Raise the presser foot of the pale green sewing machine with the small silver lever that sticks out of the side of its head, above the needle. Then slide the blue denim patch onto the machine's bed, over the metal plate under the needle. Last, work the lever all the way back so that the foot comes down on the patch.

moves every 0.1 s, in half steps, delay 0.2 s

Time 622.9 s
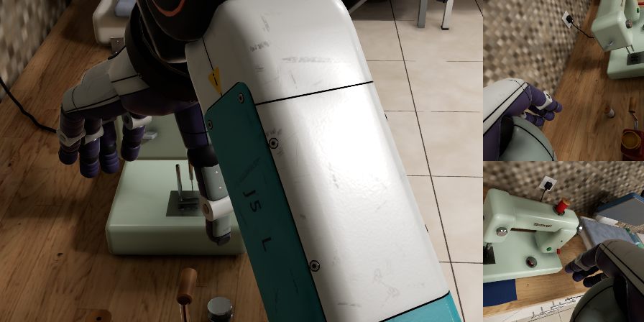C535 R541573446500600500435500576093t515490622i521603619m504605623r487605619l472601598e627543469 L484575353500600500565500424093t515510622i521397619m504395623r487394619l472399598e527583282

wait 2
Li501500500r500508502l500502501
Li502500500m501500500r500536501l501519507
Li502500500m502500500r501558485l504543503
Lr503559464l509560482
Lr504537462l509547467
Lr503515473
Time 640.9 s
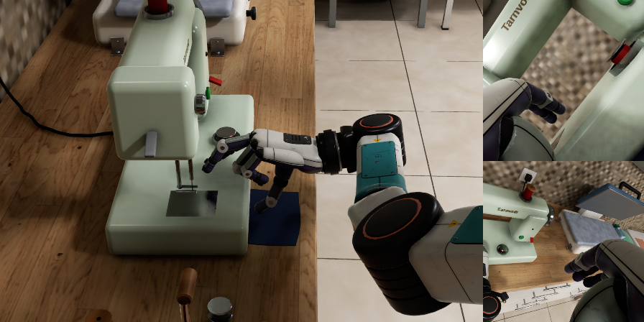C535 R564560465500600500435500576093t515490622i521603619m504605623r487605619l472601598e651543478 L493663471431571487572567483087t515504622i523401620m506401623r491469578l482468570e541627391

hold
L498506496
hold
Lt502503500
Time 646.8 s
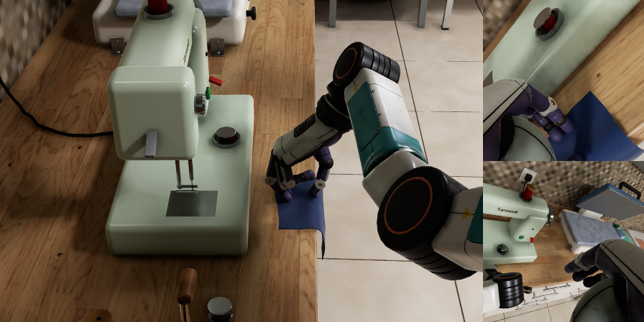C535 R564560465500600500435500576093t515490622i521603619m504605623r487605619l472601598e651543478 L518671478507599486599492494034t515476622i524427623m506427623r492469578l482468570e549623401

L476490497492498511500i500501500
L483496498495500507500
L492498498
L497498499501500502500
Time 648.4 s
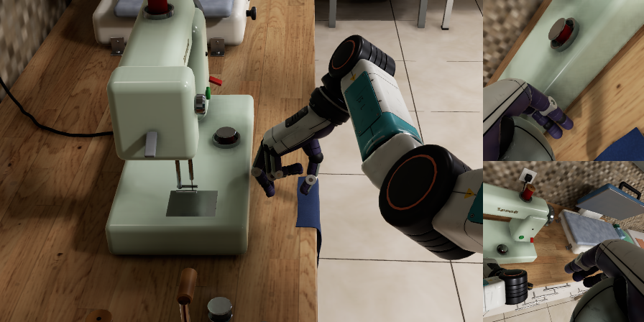C535 R564560465500600500435500576093t515490622i521603619m504605623r487605619l472601598e651543478 L513668477499598479600500496038t515479622i524426623m506426623r492469578l482467570e549620403

hold
L512500498501500497500
L526500498503498494500
L544500497509498491500
L557502497510498488500
L552510495508498489500
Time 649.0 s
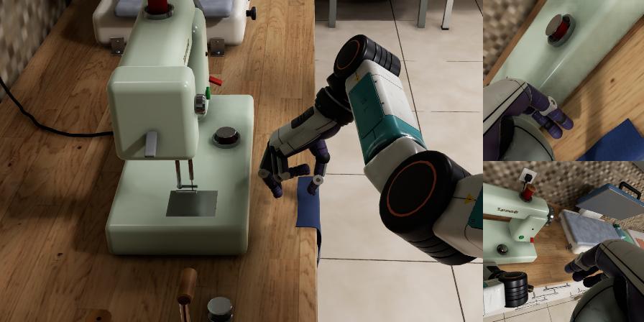C535 R564560465500600500435500576093t515490622i521603619m504605623r487605619l472601598e651543478 L517668477502598481600497496038t515479622i524426623m506426623r492469578l482467570e549621402

L537518496507498492500
L517518498
L504514500501500497500
L502510499
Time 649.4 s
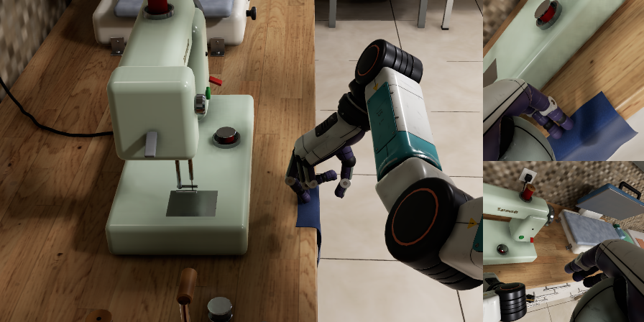C535 R564560465500600500435500576093t515490622i521603619m504605623r487605619l472601598e651543478 L527671477509599488600491497038t515479622i524426623m506426623r492469578l482467570e551628399

hold
Li500501500
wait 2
L501508497502500499500e493502495
L501508497506500499500i501501499
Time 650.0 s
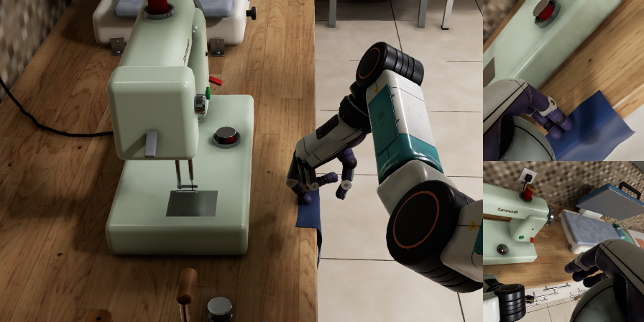C535 R564560465500600500435500576093t515490622i521603619m504605623r487605619l472601598e651543478 L527671477509599488600491497038t515479622i523426623m506426623r492469578l482467570e551628399

L498508496511502499500
L497508495512502498500
L491508496509500500500
L486506499i501499501
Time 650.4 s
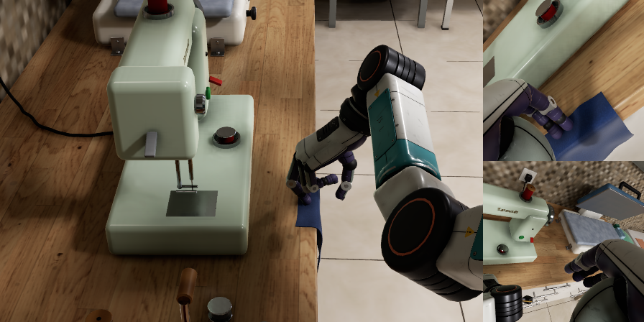C535 R564560465500600500435500576093t515490622i521603619m504605623r487605619l472601598e651543478 L527672477508600495600492496036t515479622i524427622m506427623r492469578l482467570e548630395

L484506500502500499500i501498501m500497501
L484506500m500496501
L486506499499500498500i500496500m500496501
L490506498i500495500m500495501
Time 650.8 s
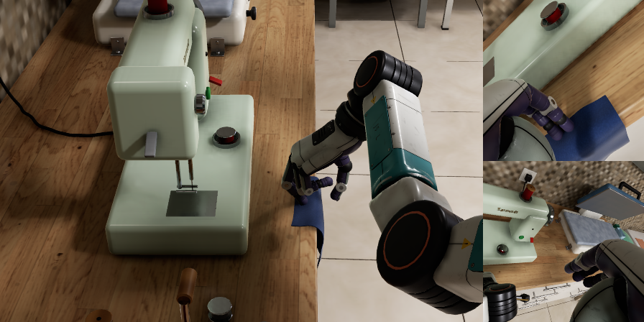C535 R565560465500600500435500576093t515490622i521603619m504605623r487605619l472601598e651543478 L524672477508600498600492496035t515479622i524429623m506428622r492469578l482467570e547631394

L495506498
hold
Li500497501m500496501
hold
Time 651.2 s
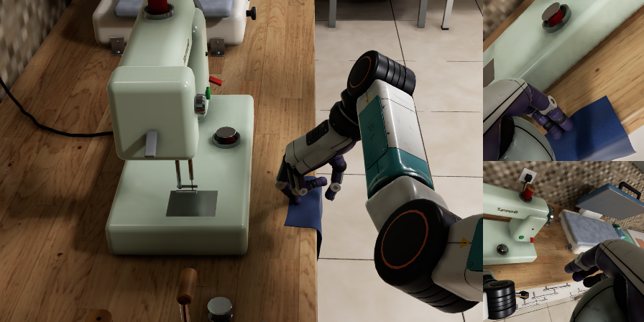C535 R565560465500600500435500576093t515490622i521603619m504605623r487605619l472601598e651543478 L523672477508600498600492496037t515479622i524426623m506427622r492469578l482467570e547630394

Lm501496502
hold
hold
Lm500496501
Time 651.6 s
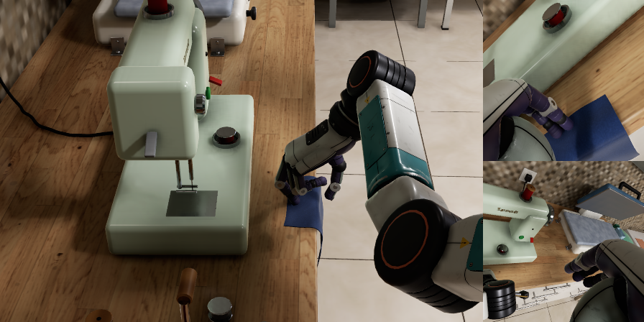C535 R565560465500600500435500576093t515490622i521603619m504605623r487605619l472601598e651543478 L523671477508600498600492496038t515479622i524426623m506426623r492469578l482467570e547630394

hold
Li500498499
hold
hold
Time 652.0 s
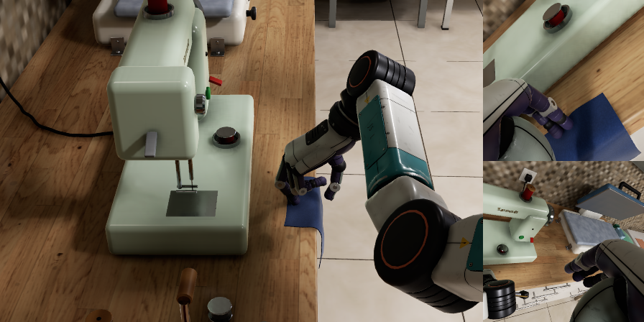C535 R565560465500600500435500576093t515490622i521603619m504605623r487605619l472601598e651543478 L522671477508600498600492496038t515479622i524425623m507426623r492469578l482467570e547630394

Li501500500
Li500502500m500496501
hold
L497508499
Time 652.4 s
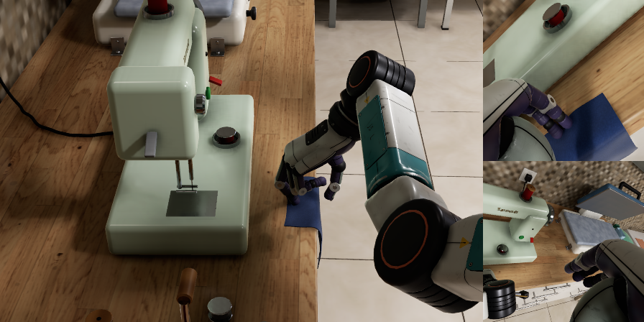C535 R564560465500600500435500576093t515490622i521603619m504605623r487605619l472601598e651543478 L522672477508600498600492496038t515479622i524424623m506426623r492469578l482467570e547630394

L493508499
L486508499m500495501
L479508500498500501500
L477508499496500502500i500500501
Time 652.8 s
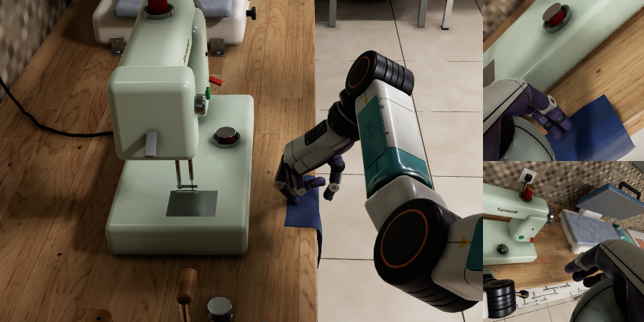C535 R565560465500600500435500576093t515490622i521603619m504605623r487605619l472601598e651543478 L522672477508600498600492496037t515479622i524426623m506427623r492469578l482467570e547630394

L477508499494500501500i500499501m500494502
L478508501490500503500
L480510501487500505500
L480510501483500507500i500497500
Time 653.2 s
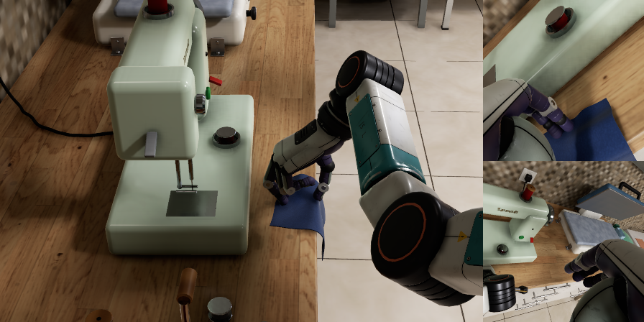C535 R565560465500600500435500576093t515490622i521603619m504605623r487605619l472601598e651543478 L517672477506600496600493496037t515479622i523428623m506425623r492469578l482467570e546628395

L483510502483502507500i501496500
L487510500485502506500i501495500m500499500
L492510498490500503500i501494500
L494510497494500501500i501494500m500503499
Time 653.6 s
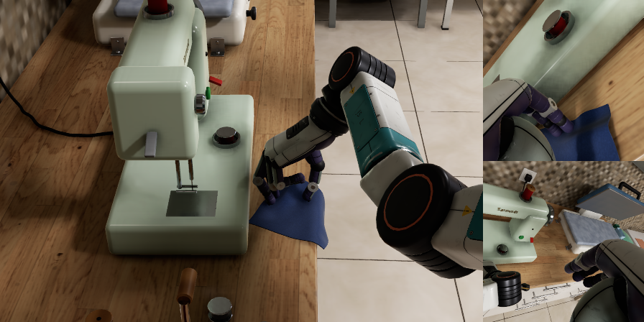C535 R565560465500600500435500576093t515490622i521603619m504605623r487605619l472601598e651543478 L513672477501599486600498496038t515479622i523430623m506422624r492469578l482467570e548623401

Li501493500m500503499
Lm500503499
hold
hold
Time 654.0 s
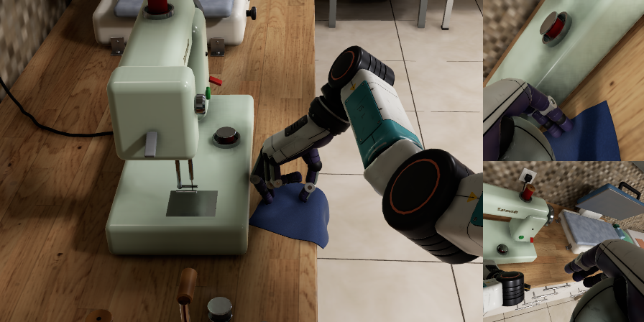C535 R565560465500600500435500576093t515490622i521603619m504605623r487605619l472601598e651543478 L512672477498598481600501495038t515479622i523427623m506425623r492469578l482467570e550621403

Lt501500500i501496501
hold
hold
Li501497500
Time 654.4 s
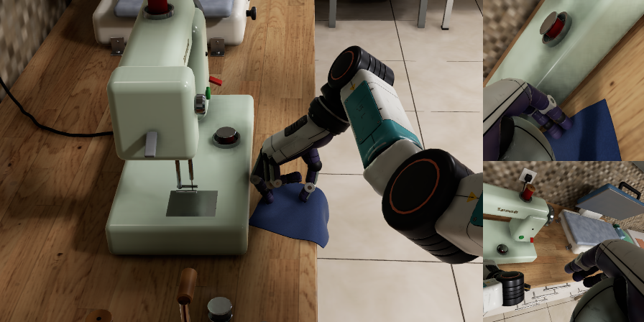C535 R565560465500600500435500576093t515490622i521603619m504605623r487605619l472601598e651543478 L512672477499598481600501495038t515479622i524425623m506426623r492469578l482467570e550621403

hold
hold
L501508497497500495500
L501508497498502492500e493492499
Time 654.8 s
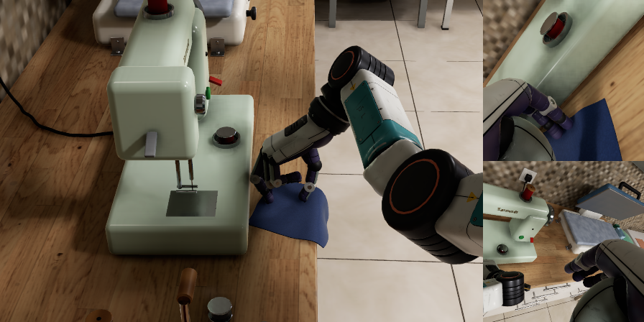C535 R565560465500600500435500576093t515490622i521603619m504605623r487605619l472601598e651543478 L512672477498598481600501495038t515479622i524425623m506427623r492469578l482467570e549621403

L501508497496506488500i501498500e487488498
L500508496494512489500i501499500e485494492
L501508493496518493500i501500500m500499500
L499510494497522495500i501501500
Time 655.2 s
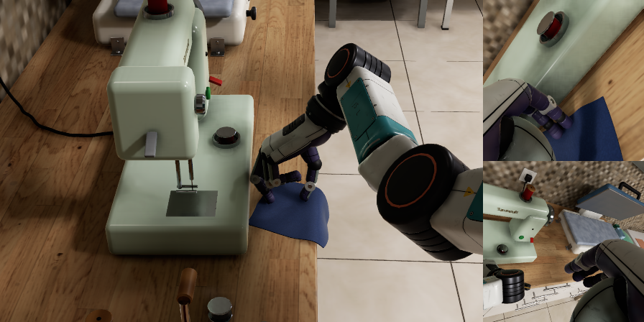C535 R565560465500600500435500576093t515490622i521603619m504605623r487605619l472601598e651543478 L513671477502598480599496491039t515479622i524423623m506427623r492469578l482467570e547619402

L498510492498526496500i501502500
L499510494500524500500i501503500
L499510494499520503500i501504500
L499512494500514504500i501504500m500498500
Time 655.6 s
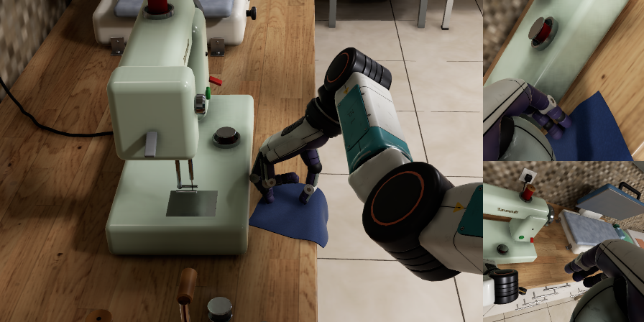C535 R565560465500600500435500576093t515490622i521603619m504605623r487605619l472601598e651543478 L512671476499598479597496476039t515479622i524422623m506427623r492469578l482467570e544622398

L500512496500508504500i501504500
L501510497499506503500i501504500m500498500
Li500504500
Li500504500
